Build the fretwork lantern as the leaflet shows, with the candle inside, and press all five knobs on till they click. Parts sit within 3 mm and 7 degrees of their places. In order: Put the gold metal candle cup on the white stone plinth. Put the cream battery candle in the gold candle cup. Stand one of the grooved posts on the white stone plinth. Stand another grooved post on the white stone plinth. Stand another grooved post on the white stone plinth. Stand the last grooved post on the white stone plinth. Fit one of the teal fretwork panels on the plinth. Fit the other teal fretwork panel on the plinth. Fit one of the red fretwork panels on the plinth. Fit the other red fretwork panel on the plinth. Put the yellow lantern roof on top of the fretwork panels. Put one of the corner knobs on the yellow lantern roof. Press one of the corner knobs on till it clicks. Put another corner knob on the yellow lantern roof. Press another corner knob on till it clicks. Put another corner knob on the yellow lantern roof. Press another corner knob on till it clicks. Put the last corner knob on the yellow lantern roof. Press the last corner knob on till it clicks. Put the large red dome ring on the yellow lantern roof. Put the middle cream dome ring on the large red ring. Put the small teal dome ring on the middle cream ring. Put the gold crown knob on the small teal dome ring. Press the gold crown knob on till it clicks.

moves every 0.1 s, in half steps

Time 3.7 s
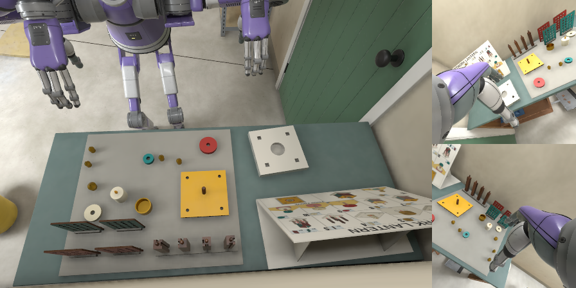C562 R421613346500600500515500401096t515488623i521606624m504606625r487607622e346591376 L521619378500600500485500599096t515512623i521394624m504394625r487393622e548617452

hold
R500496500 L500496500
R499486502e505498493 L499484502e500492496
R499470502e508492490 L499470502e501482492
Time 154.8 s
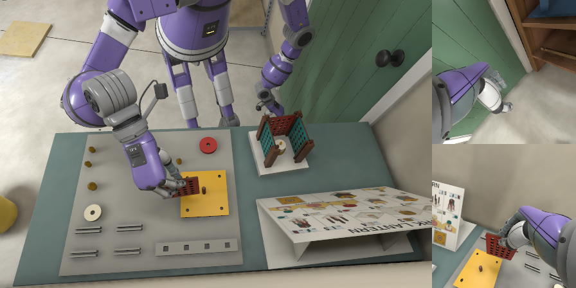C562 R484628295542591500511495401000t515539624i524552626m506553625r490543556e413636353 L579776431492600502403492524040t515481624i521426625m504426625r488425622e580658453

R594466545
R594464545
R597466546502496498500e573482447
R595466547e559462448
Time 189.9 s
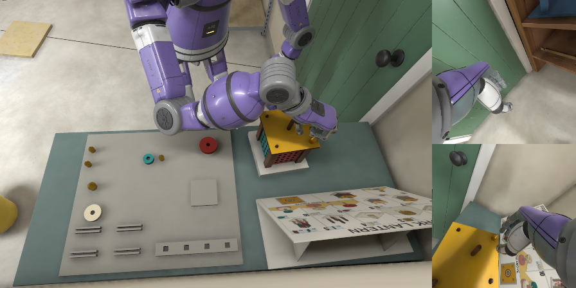C562 R560637330512599498598488486029t515525624i523568626m507569625r490540566e474638341 L579776431492600502403492524040t515481624i521426625m504426625r488425622e580658453

R389524485503516504500e400526501
R389530487503514504500
R390536491503514504500
R391538493501516506500
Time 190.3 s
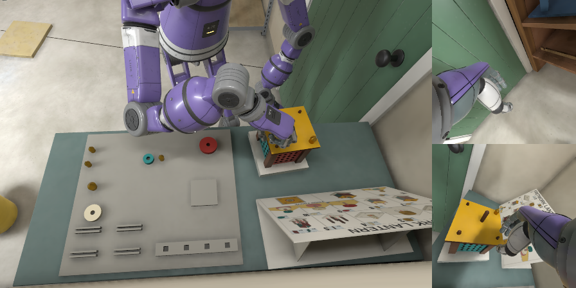C562 R537642327510600498596490475029t515525624i523569626m507569625r490540566e452644343 L579777431492600502403492524040t515481624i521426625m504426625r488425622e580658453

R391540495501516506500
R389542497501516506500
R390542499503516504500
R392542501503516504500e390500562
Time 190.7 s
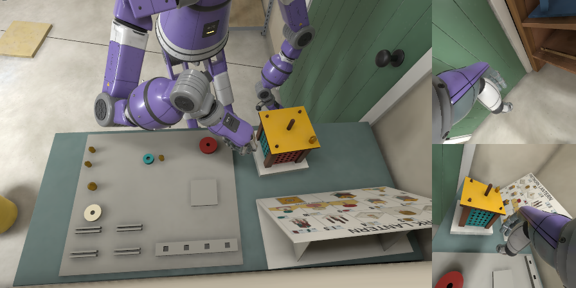C562 R514651327507600498593493464029t515525624i523569626m507569625r490540566e429646352 L579776431492600502403492524040t515481624i521426625m504426625r488425622e580658453

R393542502501514504500e393492570
R395542504501514506500e396482575
R393544506501516506500e400474583
R392546509501516506500e408472593
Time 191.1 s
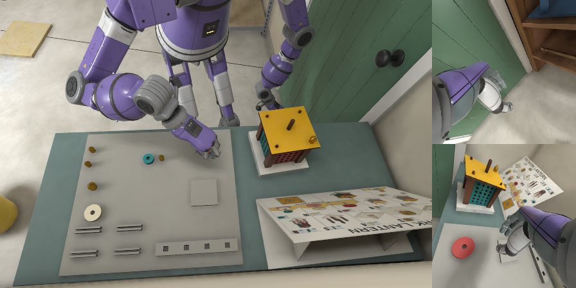C562 R491659327504600498589496454029t515525624i523569626m507569625r490540566e407643368 L579776431492600502403492524040t515481624i521426625m504426625r488425622e580658453

R392546513501516504500e424474602
R395544514503516504500e441478607
R401544517503514504500e459484606
R411540515501512506500e475488594
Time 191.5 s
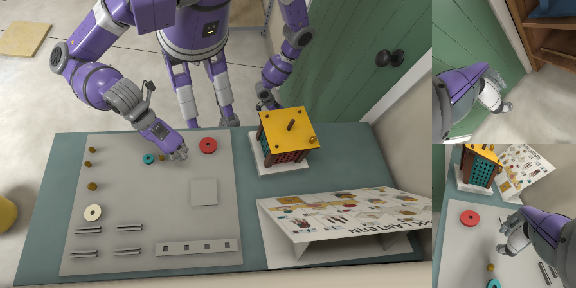C562 R470668330502600499583498445029t515525624i523569626m507569625r490540566e394638390 L578776431492600502403492524040t515481624i521426625m504426625r488425622e580658453

R427532514501508504500
R449522510500504502500
R473514507500502502500
hold
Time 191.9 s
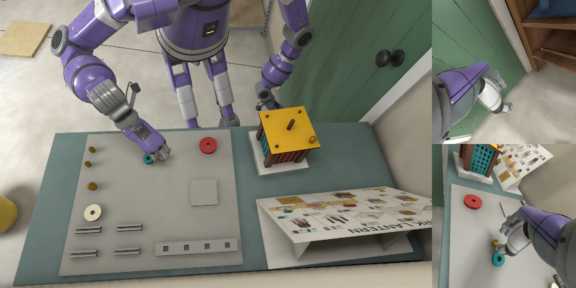C562 R458673333501600499581499441029t515525624i523569626m507569625r490540566e392637403 L579776431492600502403492524040t515481624i521426625m504426625r488425622e580658453

hold
hold
R504516499
R508530498502500502500
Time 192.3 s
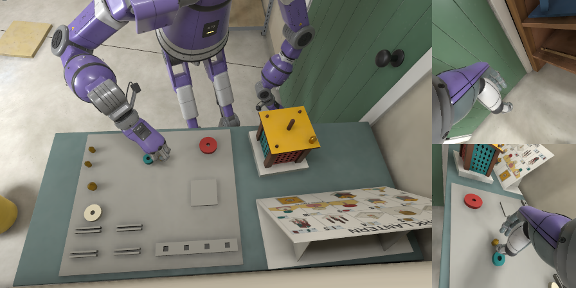C562 R458675333500600499581499441029t515525624i523569626m507569625r490540566e392637403 L579776431492600502403492524040t515481624i521426625m504426625r488425622e580658453

R506540497
R504538497
R500532500
R500524500
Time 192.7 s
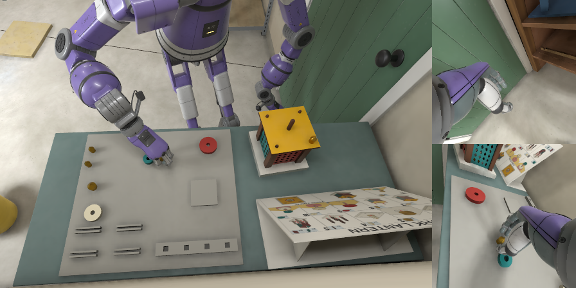C562 R459682332499600500581501441029t515525624i523569626m507569625r490540566e394639403 L579777431492600502403492524040t515481624i521426625m504426625r488425622e580658453

R500514500
hold
hold
hold
Rt500505500i500494500m500495500
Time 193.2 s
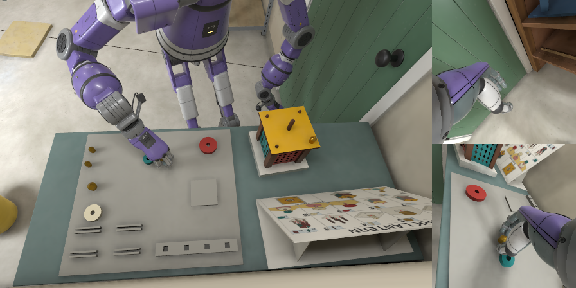C562 R459684332499600500581501441029t515525624i523569626m507569625r490540566e394639403 L579776431492600502403492524040t515481624i521426625m504426625r488425622e580658453

hold
Ri500494500m500494500
Rt500504500i500494500m500494500
Ri500494500m500494500
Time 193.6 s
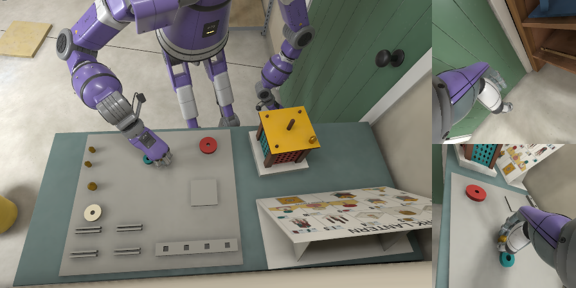C562 R459684332499600500581501441015t515531624i524560626m507561626r490540566e394639403 L579777431492600502403492524040t515481624i521426625m504426625r488425622e580658453

Rt500504500i500493499m500494499
Rt500504500i500493499m500494499
Rt500501500i500499500m500499500
Rt501506498i499498499m499498499r500500499
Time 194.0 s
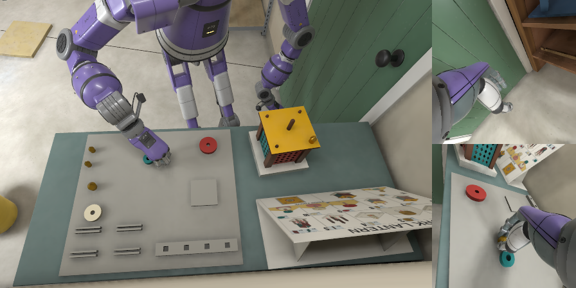C562 R459684332499600500581501441011t515531625i524556626m507557626r490540566e394639403 L579777431492600502403492524040t515481624i521426625m504426625r488425622e580658453

Rt501511496i499497498m499497498r500500497
Rt502512496i499495498m499495497
Rr500500497
R500496500t501510497i499494498m500494498r500500497
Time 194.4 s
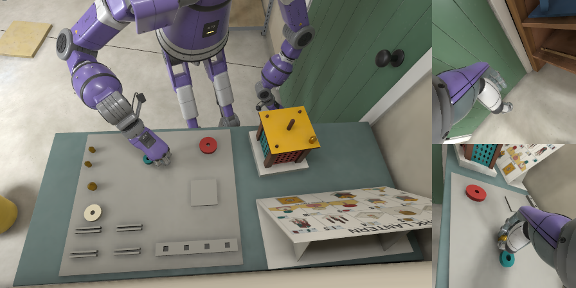C562 R459684332499600500581501441008t515534624i524557625m506557625r490540562e394639403 L579777431492600502403492524040t515481624i521426625m504426625r488425622e580658453

R500492500
R500482500r500500497
R500468500
R500468500r500501497
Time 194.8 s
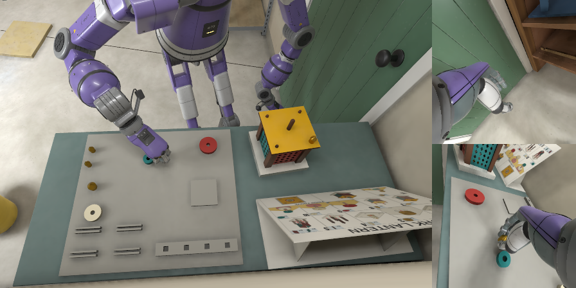C562 R459679332499600500581500441008t515534624i524556625m506557625r490541559e393638402 L579776431492600502403492524040t515481624i521426625m504426625r488425622e580658453

R500484500
hold
Rr500501499
hold
R508488498
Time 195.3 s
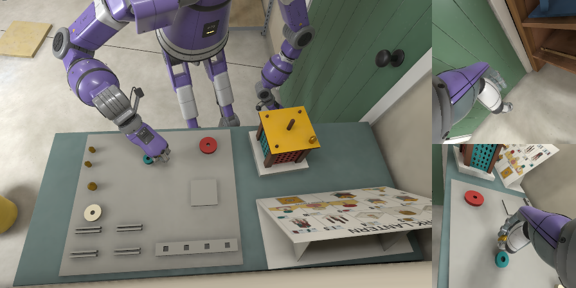C562 R459678332499600500581501441008t515534624i524556625m506557625r490542557e393638402 L579777431492600502403492524040t515481624i521426625m504426625r488425622e580658453

R523466493r500501499
R547448489500498500500
R573442486500496498500e516508413
R593442488500496498500e530510392
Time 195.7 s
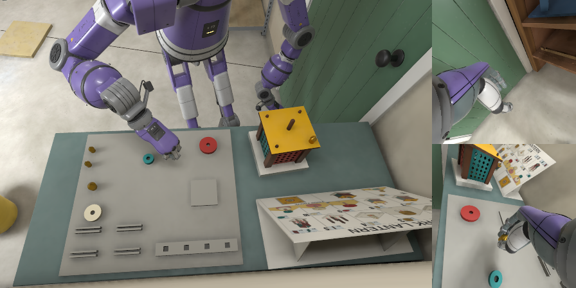C562 R471667330500600500582500442007t515534624i524556625m506556625r490543556e394638390 L578777431492600502403492524040t515481624i521426625m504426625r488425622e580658453

R600444491500496498500e543510386
R599446495500494500500e562514388
R604448498500494498500e583524394
R604448502498496498500e599528403
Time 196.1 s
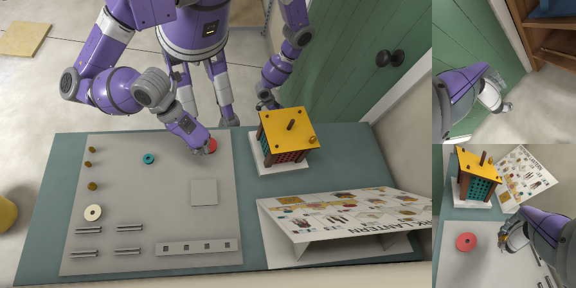C562 R492657329500600500584500445007t515534624i524556625m506556625r490543556e406641367 L578777431492600502403492524040t515481624i521426625m504426625r488425622e580658453

R605448508498496498500
R607446514500494498500
R607448518500494498500
R604450521500494498500
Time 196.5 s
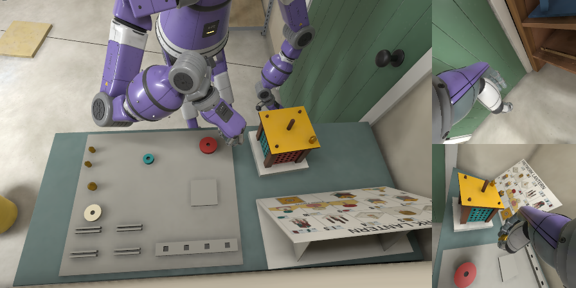C562 R514646332500600499585499448007t515534624i524556625m506556625r490543556e431645350 L579776431492600502403492524040t515481624i521426625m504426625r488425622e580658453

R605450527497494496500e613472440
R604452533e595446435
R601456536500496498500e588434440
R601458539500494498500e593434454
